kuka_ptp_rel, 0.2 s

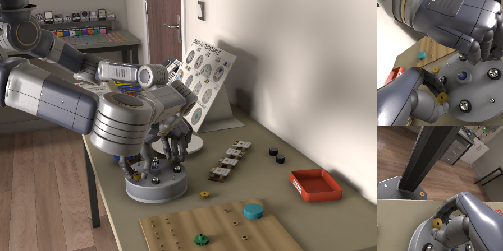R joints 22 73 -97 78 112 -85 -100, 374 -35 70, 0 0 -100, -89 45 0, 15, tips 15 31 124, 23 62 125, 7 61 125, -10 43 56, -22 42 51. L joints 42 58 -88 92 69 -58 -20, 474 50 65, 0 1 -100, -41 91 1, 15, tips 15 -32 124, 24 -63 125, 6 -62 125, -10 -41 57, -22 -41 52. Torso joints 588. Base. Camera 345 -1062 596, 15 92 -36, 99 -17 -2

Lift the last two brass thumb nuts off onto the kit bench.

R: PTP_REL {A1 -0.02, A2 -0.09, A3 -0.07, A4 -0.06, A5 -0.07, A6 0.07, A7 -0.07}
R: GRIP(0.8)
L: PTP_REL {A1 1.12, A2 -5.07, A3 -0.26, A4 6.35, A5 -19.54, A6 -2.84, A7 24.63}
L: GRIP(0.7)
SET_torso({t1 1.0})
